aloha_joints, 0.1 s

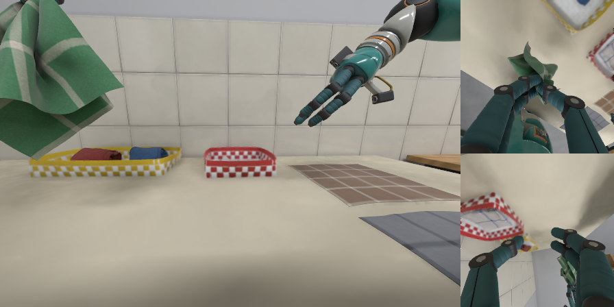R joints 75 82 -30 108 122 -70 -125, 496 -173 942, 5 70 -71, -98 18 11, 42, tips 0 -30 146, 12 30 147, -12 29 147. L joints 140 81 -72 106 -58 110 9, 427 227 1087, 0 1 -100, 60 -80 0, 0, tips 0 6 146, 12 -2 147, -12 -4 148. Torso joints 359. Base. Head -3 12. Camera 185 -5 934, 98 -5 -21, -5 -100 0
[2.452, 1.419, -1.252, 1.854, -1.020, 1.924, 0.161, 0.00, 0.000, 0.006, 0.146, 0.012, -0.002, 0.147, -0.012, -0.004, 0.148, 1.313, 1.438, -0.527, 1.884, 2.121, -1.221, -2.184, 0.34, 0.000, -0.030, 0.146, 0.012, 0.030, 0.147, -0.012, 0.029, 0.147, 0.359, 0.000, 0.000, 0.000, -0.051, 0.210]

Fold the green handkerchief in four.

[2.483, 1.327, -1.287, 1.813, -1.014, 1.890, 0.269, 0.00, 0.000, -0.010, 0.139, 0.012, 0.010, 0.142, -0.012, 0.010, 0.141, 1.235, 1.466, -0.486, 1.915, 2.169, -1.163, -2.222, 0.33, 0.000, -0.030, 0.146, 0.012, 0.030, 0.147, -0.012, 0.029, 0.147, 0.361, 0.000, 0.000, 0.000, -0.050, 0.211]
